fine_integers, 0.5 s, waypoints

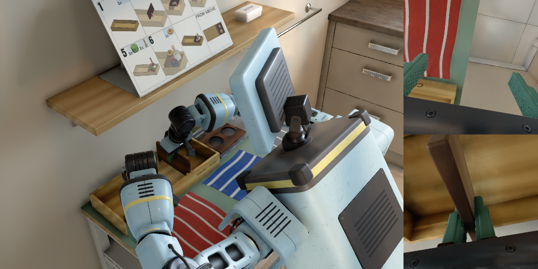R 595 96 80, 33 1 -94, 0 100 1, 12. L 328 407 194, 0 0 -100, 0 100 0, 110. Base. Camera -299 819 1052, 57 -56 -61, -72 -69 -4
59490,9593,7967,54,28048,137,1156,32832,40681,19359,4,-31413,-3,11000,0,0,0

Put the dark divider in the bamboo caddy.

59485,9603,6705,66,28046,137,588,32821,40683,19374,4,-31417,-2,11000,-1,0,0
